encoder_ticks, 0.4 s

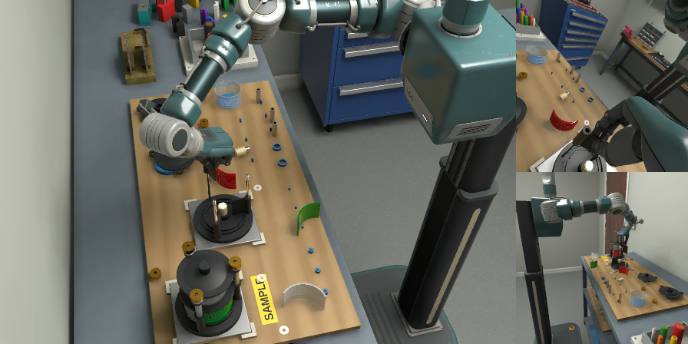R joints 99 4 -119 57 123 -113 -156, 535 -51 199, -1 -16 -99, -90 -43 8, 0, tips 15 41 124, 24 54 125, 7 53 125, -10 43 56, -22 42 51. Torso joints 792. Base. Camera 627 813 1088, -15 -67 -73, -97 22 0
3175,2093,690,2698,3443,763,274,0,15,41,124,24,54,125,7,53,125,-10,43,56,-22,42,51,792,0,0,2048

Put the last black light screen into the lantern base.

3125,2078,665,2670,3425,804,259,0,17,56,118,22,47,122,6,45,121,-10,43,56,-21,41,52,792,0,0,2048
